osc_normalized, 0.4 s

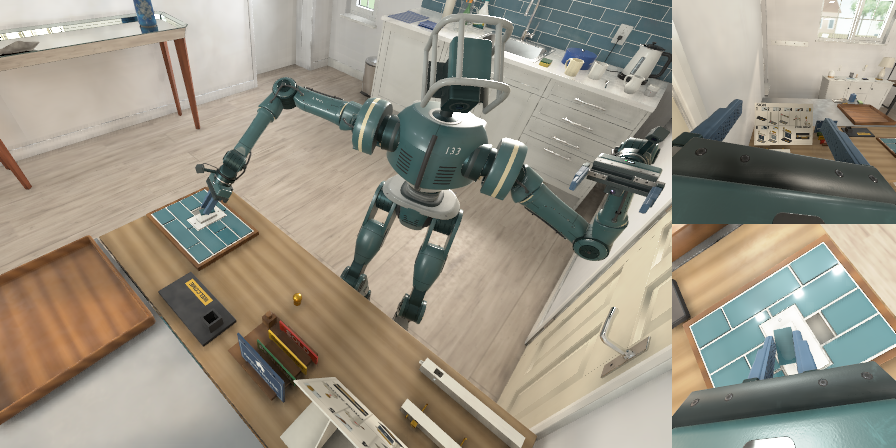R 416 -649 75, 48 -33 -81, -57 -82 -1, 25. L 323 380 548, 95 -32 -7, -32 -93 -18, 110. Base. Camera 1057 99 936, -66 -26 -70, -45 89 9

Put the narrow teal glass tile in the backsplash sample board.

[-0.066, -0.252, -0.082, 0.002, 0.008, 0.367, 0.70, 0.000, 0.000, 0.000, 0.000, 0.000, 0.000, -1.00, 0.000, 0.000, 0.000]
